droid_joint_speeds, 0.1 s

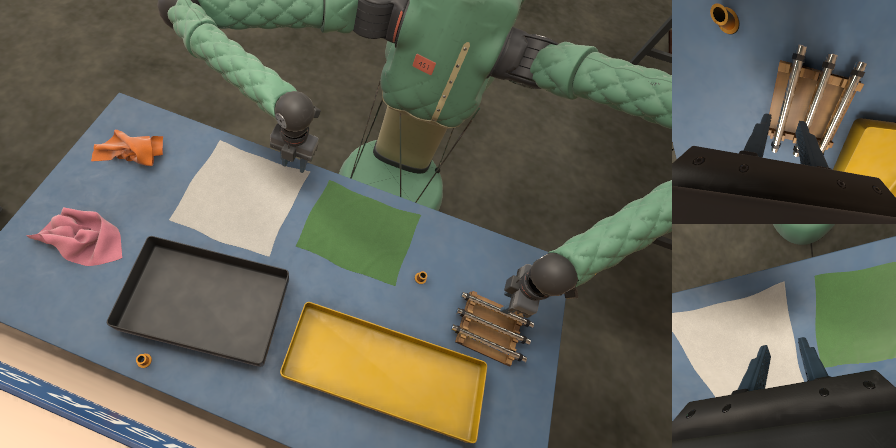R joints 95 63 -86 127 -83 96 -116, 600 -274 144, 0 0 -100, -1 100 0, 40. L joints -46 130 35 109 111 -65 -52, 733 368 93, 0 0 -100, 100 -5 0, 36. Torso joints 543. Base. Camera 1199 -26 1089, -45 -8 -89, -35 93 9

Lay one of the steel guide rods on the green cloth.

[0.00, 0.00, 0.00, 0.00, 0.00, 0.00, 0.00, 0.64, -0.05, 0.01, -0.01, 0.00, -0.03, 0.05, 0.02, 0.68, 0.000, 0.000, 0.000, 0.00]
